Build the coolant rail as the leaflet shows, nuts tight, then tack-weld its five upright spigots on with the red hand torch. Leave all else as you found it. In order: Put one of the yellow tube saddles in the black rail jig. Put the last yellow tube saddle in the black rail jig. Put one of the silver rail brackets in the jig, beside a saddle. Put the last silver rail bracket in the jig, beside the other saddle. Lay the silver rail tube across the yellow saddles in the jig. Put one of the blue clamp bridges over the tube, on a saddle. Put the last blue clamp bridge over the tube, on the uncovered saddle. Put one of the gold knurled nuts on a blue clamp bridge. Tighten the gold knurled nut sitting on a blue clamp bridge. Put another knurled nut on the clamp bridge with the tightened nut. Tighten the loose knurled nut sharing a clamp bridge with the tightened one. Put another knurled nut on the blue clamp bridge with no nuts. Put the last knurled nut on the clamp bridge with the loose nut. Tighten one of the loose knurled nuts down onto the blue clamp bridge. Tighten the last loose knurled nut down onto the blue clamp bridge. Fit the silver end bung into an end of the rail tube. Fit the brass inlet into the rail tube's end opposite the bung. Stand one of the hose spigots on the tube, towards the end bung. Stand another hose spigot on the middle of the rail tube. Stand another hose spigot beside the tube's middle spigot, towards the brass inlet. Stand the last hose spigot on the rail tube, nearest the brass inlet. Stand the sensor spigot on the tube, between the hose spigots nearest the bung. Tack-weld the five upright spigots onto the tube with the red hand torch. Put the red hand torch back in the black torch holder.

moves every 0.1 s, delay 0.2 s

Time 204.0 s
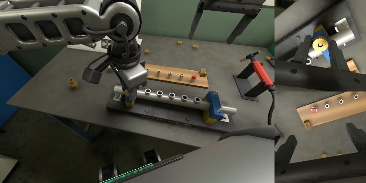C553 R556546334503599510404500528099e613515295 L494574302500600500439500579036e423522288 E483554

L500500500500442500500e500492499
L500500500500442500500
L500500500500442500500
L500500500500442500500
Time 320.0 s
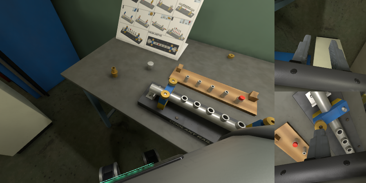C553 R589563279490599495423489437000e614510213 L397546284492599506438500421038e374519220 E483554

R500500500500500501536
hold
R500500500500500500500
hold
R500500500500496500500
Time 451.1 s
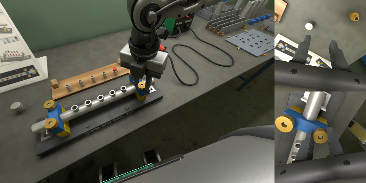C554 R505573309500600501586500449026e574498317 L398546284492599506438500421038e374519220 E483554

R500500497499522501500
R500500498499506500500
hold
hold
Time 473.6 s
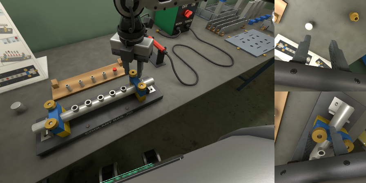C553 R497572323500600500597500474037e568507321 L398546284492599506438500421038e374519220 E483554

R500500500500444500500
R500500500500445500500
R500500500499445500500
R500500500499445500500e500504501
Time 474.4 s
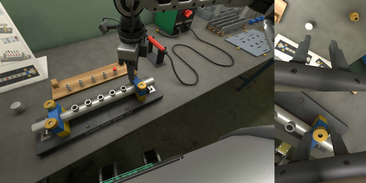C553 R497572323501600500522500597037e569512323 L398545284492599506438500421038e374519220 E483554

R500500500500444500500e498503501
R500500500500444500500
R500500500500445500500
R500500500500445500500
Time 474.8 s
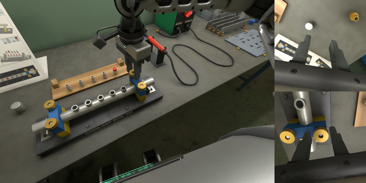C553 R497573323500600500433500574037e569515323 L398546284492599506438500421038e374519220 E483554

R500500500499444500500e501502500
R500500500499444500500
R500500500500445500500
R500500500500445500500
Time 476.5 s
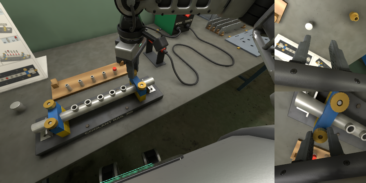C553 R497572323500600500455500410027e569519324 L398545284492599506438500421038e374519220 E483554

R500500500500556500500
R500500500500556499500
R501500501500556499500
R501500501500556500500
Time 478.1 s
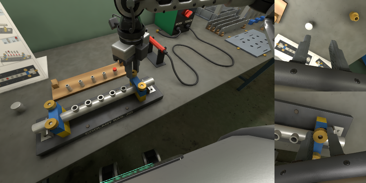C553 R497573323500600500568500573027e569511322 L398546284492599506438500421038e374519220 E483554

R502500498500556499500
R501500498500556499500e498491498
R501500498499556499500
R501500498499556499500
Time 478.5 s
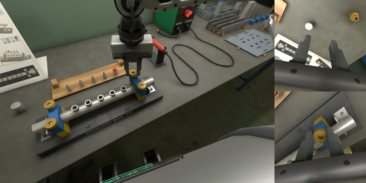C553 R497573323500600500600500496027e569508322 L398546284492599506438500421038e374519220 E483554

R501500498500556499500
R500500498500552500500e498490497
R500500498499532500500
hold
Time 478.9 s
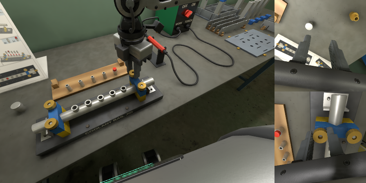C553 R497573323500600500562500421027e568505321 L398546284492599506438500421038e374519220 E483554

hold
R500500499499500500500
R500500499499500500510
hold
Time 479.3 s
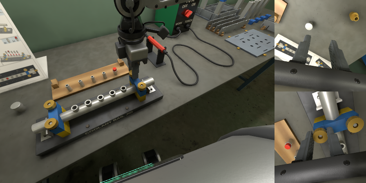C553 R497573323500600500537500407027e568503320 L398546284492599506438500421038e374519220 E483554

hold
hold
R500500500500496500500
R500500500500476500500
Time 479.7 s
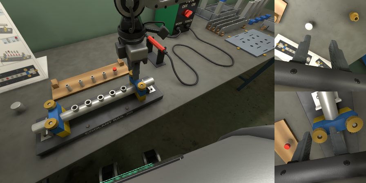C553 R497573323500600499537499407037e568503320 L398546284492599506438500421038e374519220 E483554

R500500500500455500500
R500500500500446500500
R500500500500444500500
R500501500500444500500e501506502
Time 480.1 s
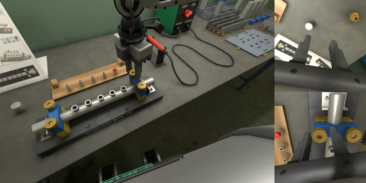C553 R497573323500600500575499433037e568505321 L398546284492599506438500421038e374519220 E483554

R500501500500444500500
R500500500500444500500
R500500500499444500500
R500500500499444500500e501505501
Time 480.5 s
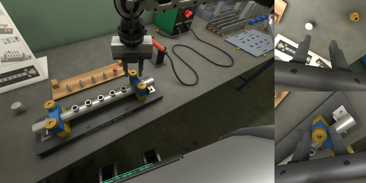C553 R497573323501600500599499513037e568509322 L398546284492599506438500421038e374519220 E483554

R500500500500444501500
R500500500500444501500
R500500500500444500500
R500500500500444500500e498504501
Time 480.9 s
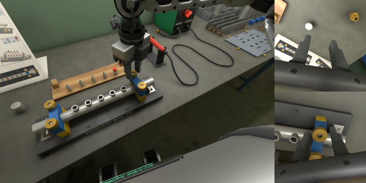C553 R497573323500600500554500584037e569511323 L398546284492599506438500421038e374519220 E483554

R500500500499444500500
R500500500499445500500
R500500500500445500500
R500500500500444501500e500502500
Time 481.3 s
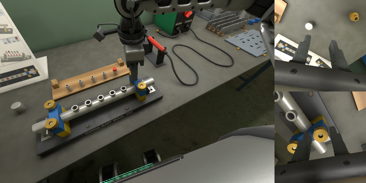C553 R497573323501600499472501596037e569514323 L398546284492599506438500421038e374519220 E483554

R500500500500444500500
R500500500500444500500
R500500500499444500500
R500500500499444500500
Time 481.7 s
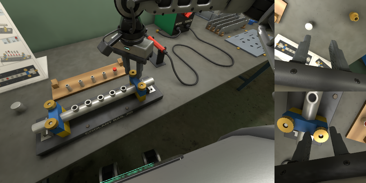C553 R497573323500600500409500541037e569516323 L398546284492599506438500421038e373519220 E483554

R500500500500444500500e501501500
R500500500500444500500
R500500500500444500500
R500500500500444500500
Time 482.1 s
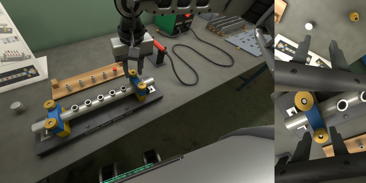C553 R497572323500600500409500458037e569518324 L398546284492599506438500421038e374519220 E483554

R500500500500448500500
R500500500499468500500
R500501500499489500463
hold
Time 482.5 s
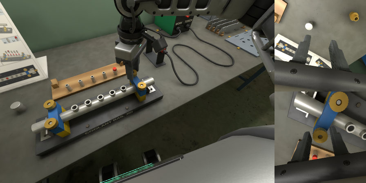C553 R497572323500600500461500408037e569520324 L398545284492599506438500421038e374519220 E483554

hold
hold
R500500500500504500500
R500500500501524500500e500494499
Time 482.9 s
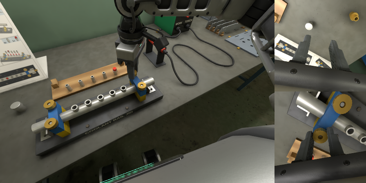C553 R497573323500600499470500405027e569520324 L398545284492599506438500421038e374519220 E483554

R500500500501546500500
R500500500500555500500
R500500500501556499500
R500500500501556499500
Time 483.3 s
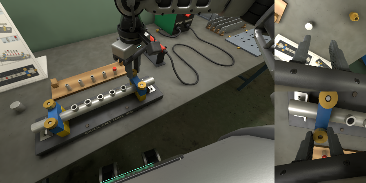C553 R497572323500600499430500429027e569518324 L398545284492599506438500421038e374519220 E483554

R500500500500556500500
R501500500500556499500e501492499
R501500500500556499500
R501500500500556499500
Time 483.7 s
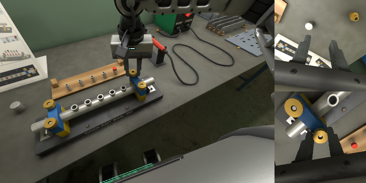C553 R497572323500600500400500507027e569518324 L398545284492599506438500421038e374519220 E483554

R501500500500556499500
R502500500500556499500
R502500500500556499500
R502500500500556499500e499492499
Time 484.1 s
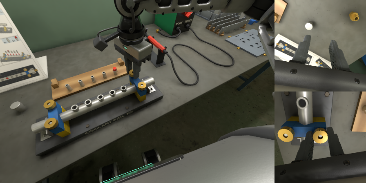C553 R497573323500600500432500573027e569515323 L398545284492599506438500421038e374519220 E483554

R502500500500556499500
R502500499500556499500
R502500499500556499500
R502500499500556499500e499491498
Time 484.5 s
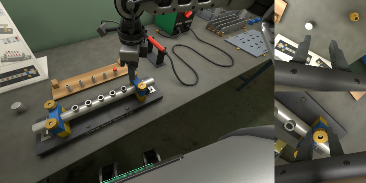C553 R497573323499600500522500598027e569513323 L398546284492599506438500421038e374519220 E483554

R502500499499556499500
R502500498499556499500
R502500498499556499500
R502500498499556499500
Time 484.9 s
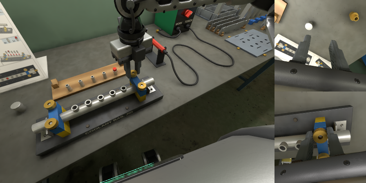C553 R497573323500600500588500547027e569510322 L398546284492599506438500421038e374519220 E483554

R501500498500556499500e498491498
R501500498500556499500
R501500498499556499500
R501500498499556500500
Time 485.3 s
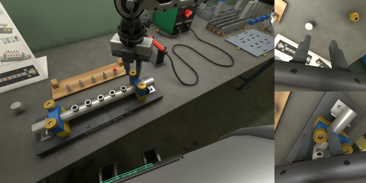C553 R497573323500600500593500464027e568508322 L398546284492599506438500421038e374519220 E483554

R500500498500552500500e498492498
R500500498500532499500
R500500499499511500500
hold
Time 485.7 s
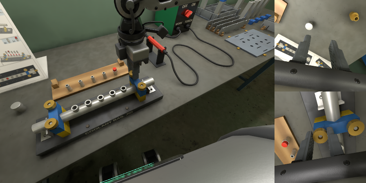C553 R497573323500600500540500408027e568505321 L398546284492599506438500421038e373519220 E483554

hold
R500500499500500500510
R500500499500500500509
R500500500499496500500
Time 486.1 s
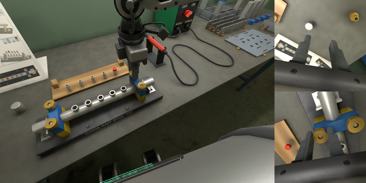C553 R497573323500600500536500407030e568504321 L398546284492599506438500421038e374519220 E483554

R500499500499476500500
R500499500500454500500
R500500500500445500500e501504501
R500500500500444500500
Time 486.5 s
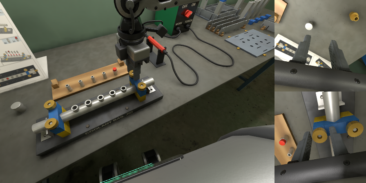C553 R497573323500600500559500419036e568505321 L398546284492599506438500421038e374519220 E483554

R500500500500444500500
R500500500500444500500
R500500500499444500500
R500500500499444500500
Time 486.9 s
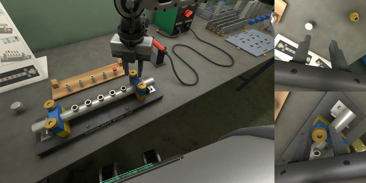C553 R497573323501600500600499492036e568508322 L398546284492599506438500421038e374519220 E483554

R500500500500444500500e501504501
R500500500500444501500
R500500500500444501500
R500500500500444500500
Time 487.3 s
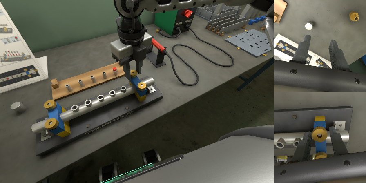C553 R497573323501600500571500570036e569511322 L398546284492599506438500421038e374519220 E483554

R500500500500444500500
R500500500500444500500e499504501
R500500500500444500500
R499500500499444500500
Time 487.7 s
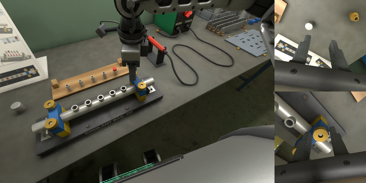C553 R497573323500600500493500600036e569514323 L398546284492599506438500421038e374519220 E483554

R500500500499444500500e500502500
R500500500500444500500
R500500500500444500500
R500500500500444500500
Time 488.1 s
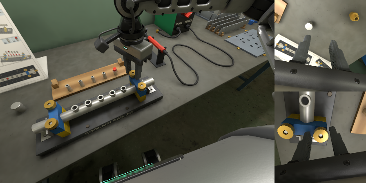C553 R497573323500600500420501560036e569515323 L398546284492599506438500421038e374519220 E483554

R500500500499444500500
R500500500499444500500e500504501
R500501500500444500500
R500501500500444500500
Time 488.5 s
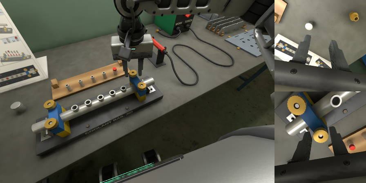C553 R497573323501600499402500478036e569518324 L398546284492599506438500421038e374519220 E483554

R500500500500444500500
R500499500500448500500e501502500
R501500500500468500500
R500500500500489500464
